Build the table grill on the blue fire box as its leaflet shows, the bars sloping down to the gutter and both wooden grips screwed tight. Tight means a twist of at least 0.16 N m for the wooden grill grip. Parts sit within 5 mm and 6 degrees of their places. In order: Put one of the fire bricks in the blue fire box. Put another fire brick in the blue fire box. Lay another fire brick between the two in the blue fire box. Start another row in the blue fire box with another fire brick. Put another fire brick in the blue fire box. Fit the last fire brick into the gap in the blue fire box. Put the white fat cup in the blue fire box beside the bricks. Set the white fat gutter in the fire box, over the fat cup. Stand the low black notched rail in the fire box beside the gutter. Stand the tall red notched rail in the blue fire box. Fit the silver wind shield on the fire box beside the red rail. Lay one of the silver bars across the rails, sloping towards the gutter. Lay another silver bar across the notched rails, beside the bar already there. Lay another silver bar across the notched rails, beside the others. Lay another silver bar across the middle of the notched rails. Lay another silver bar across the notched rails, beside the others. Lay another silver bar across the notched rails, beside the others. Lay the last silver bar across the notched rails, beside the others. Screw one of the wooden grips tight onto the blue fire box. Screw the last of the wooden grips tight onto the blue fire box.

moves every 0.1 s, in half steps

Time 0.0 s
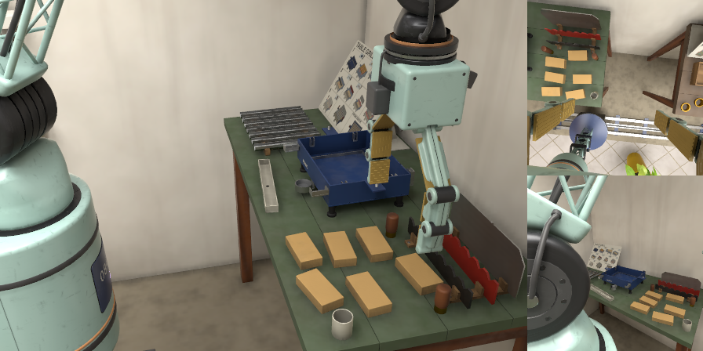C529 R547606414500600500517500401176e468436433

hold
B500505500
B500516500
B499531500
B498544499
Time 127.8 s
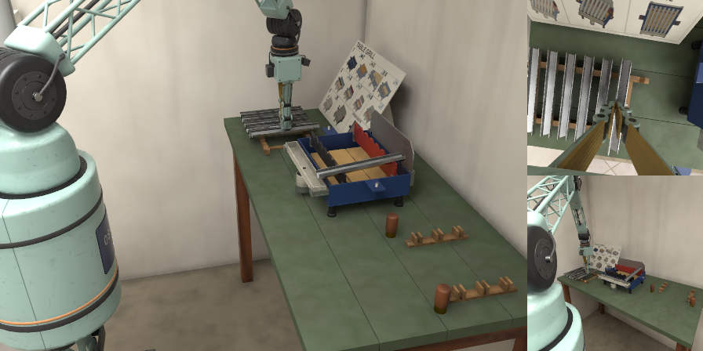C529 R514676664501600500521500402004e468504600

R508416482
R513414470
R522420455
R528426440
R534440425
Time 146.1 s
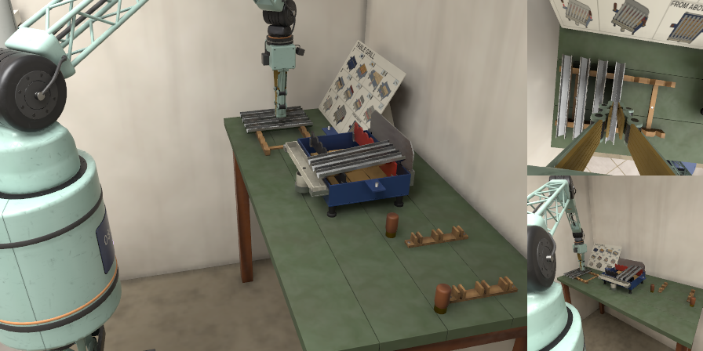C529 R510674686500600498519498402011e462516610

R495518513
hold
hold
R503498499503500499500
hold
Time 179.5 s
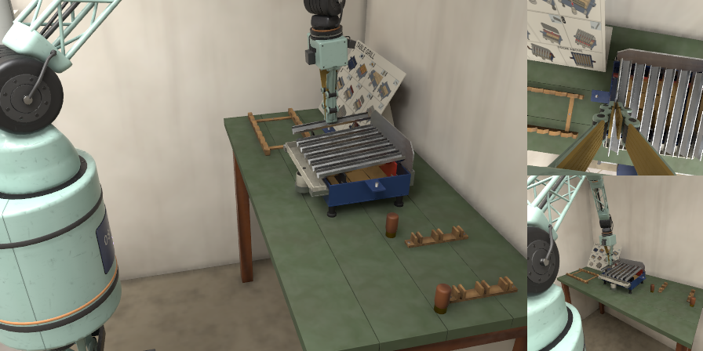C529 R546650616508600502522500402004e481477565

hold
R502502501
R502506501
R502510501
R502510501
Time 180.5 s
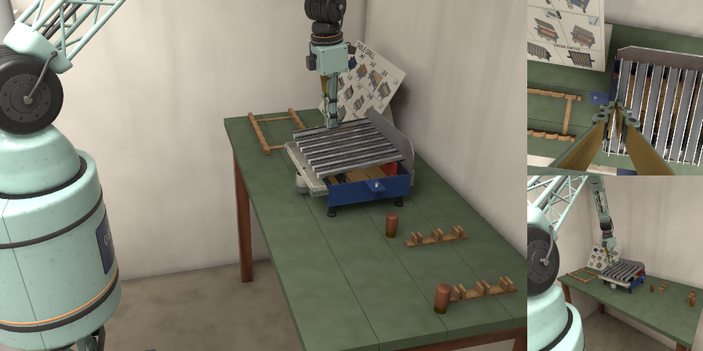C529 R547655616508600502522500402004e482479566

R497508501
R499506502
hold
hold
R500498500500500500500
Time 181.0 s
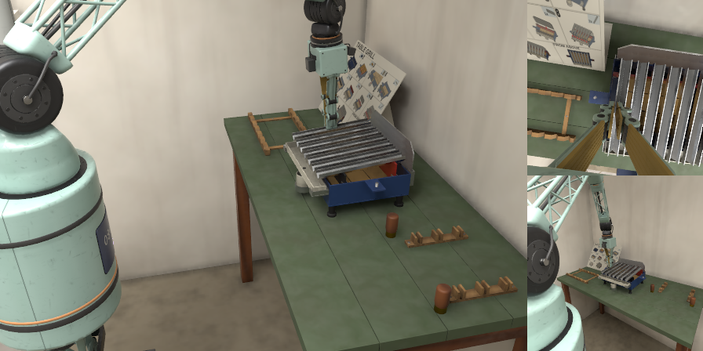C529 R547656616508600501522500402004e482480566

hold
hold
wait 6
R500500500500500500510
R500500500500500500505
hold
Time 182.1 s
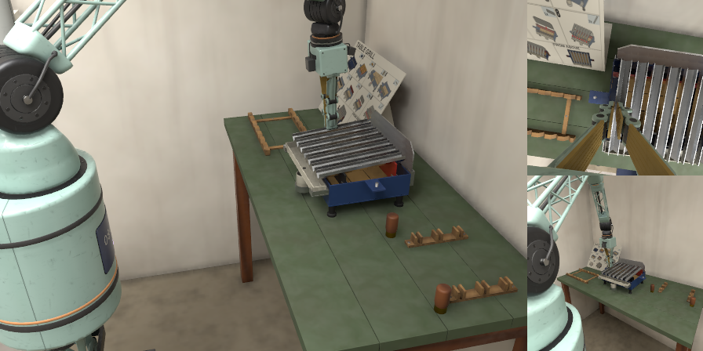C529 R546655616508600501522499402011e482480566

hold
R500498500
R500490500
R500484500
R500480500
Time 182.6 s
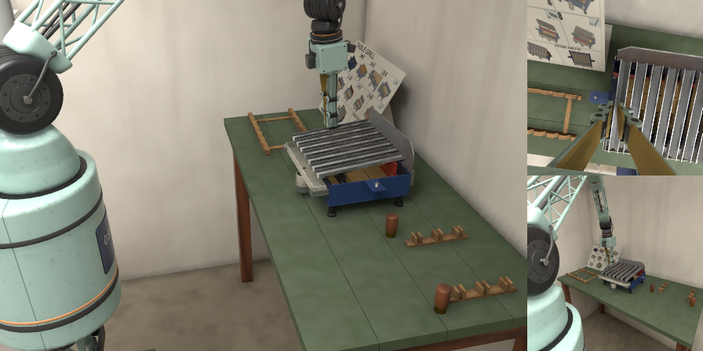C529 R546653616508600501522500402011e482479566

R502482501
hold
hold
hold
hold
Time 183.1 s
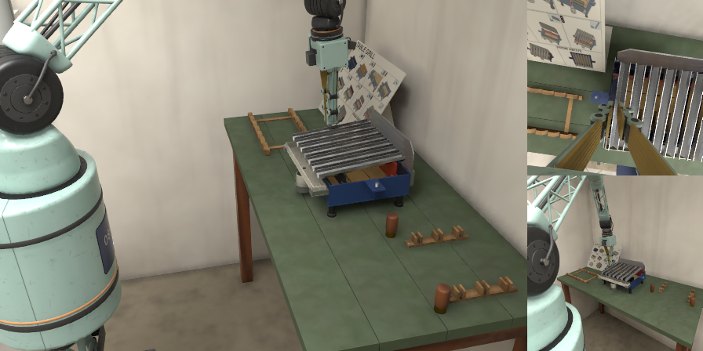C529 R547651616508600501522500402011e481477565

R502490492500498504533
R505482480498492511500
R515482451497482512500
R525490422498472508500
R530496404499468506500
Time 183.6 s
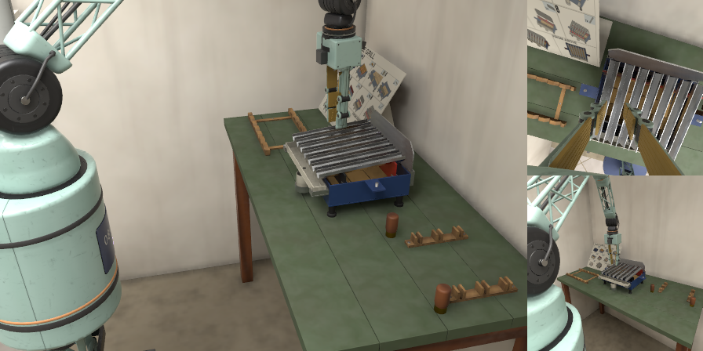C529 R550648606502600500534500406042e485476558

R531498398498466503500
R533502399499466502500
R530502400499466502500
R530500400497464501500
R533500399498464499500
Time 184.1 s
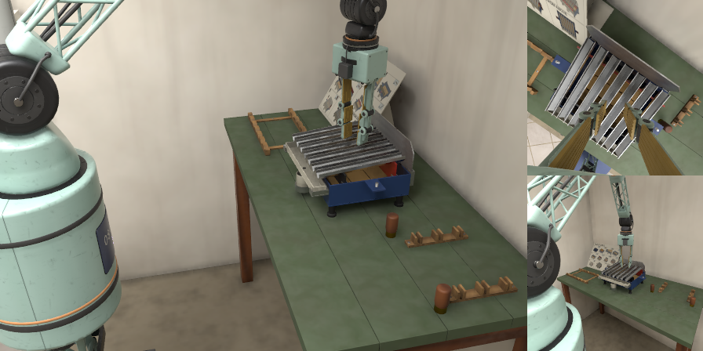C529 R558648579500600501563501422044e492473542

R533502399498466499500
R533502399496466500500
R532504401496466500500
R530506400497466498500
R530512400498466499500
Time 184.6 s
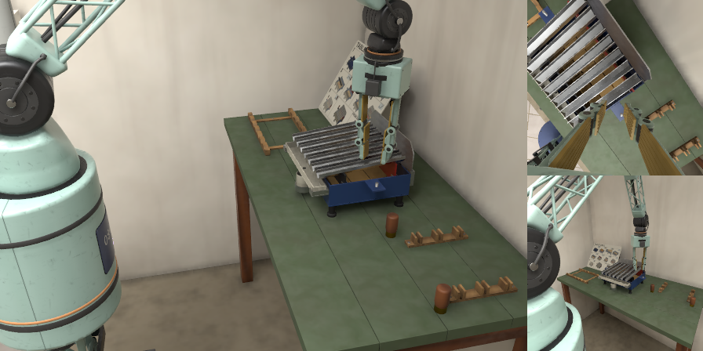C529 R568649548500600501587501450044e499471525

R532518401498466499500
R532530405497468498500
R527544414497470498500
R520558433497476498500
R516566452497484498500
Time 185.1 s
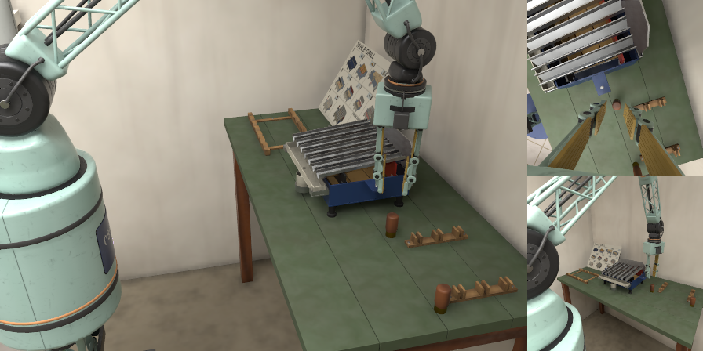C529 R575660526499600501597501476044e508478511

R508558474497492498500
R502546492
R500524500
R499508502498500499500
hold
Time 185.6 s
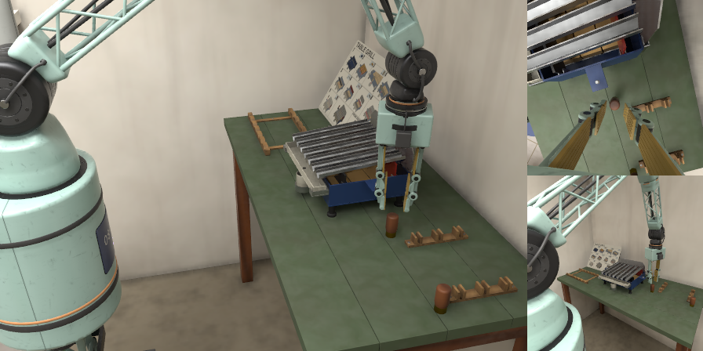C529 R576668524500600500598500478044e514485510

hold
R500516500
R498530499
R497536501
R497530501
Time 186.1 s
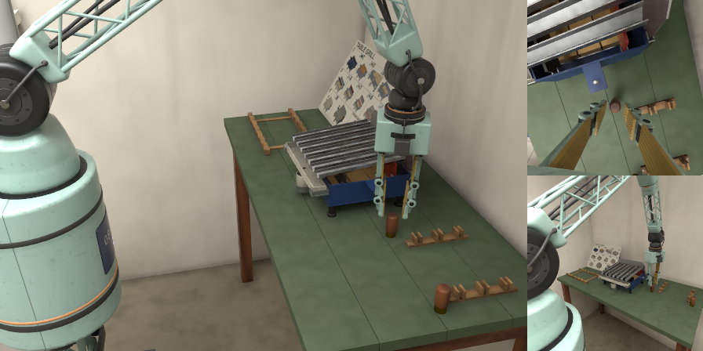C529 R575674524499600500598500478044e516488511

R500528500
R500530500
R500526500
R500522500
R500514500
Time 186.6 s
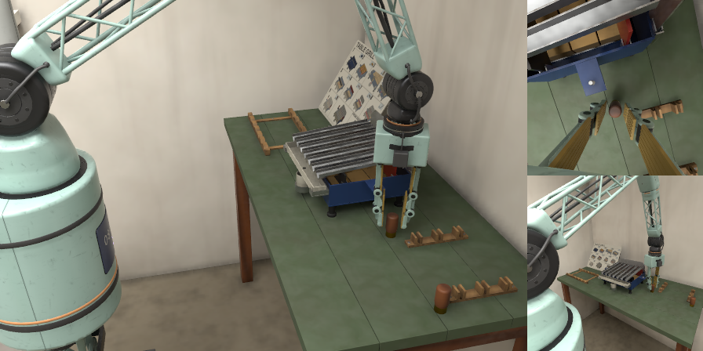C529 R575681524499600500598501478044e519493512

hold
hold
R500500500
R500502500500500500477
hold
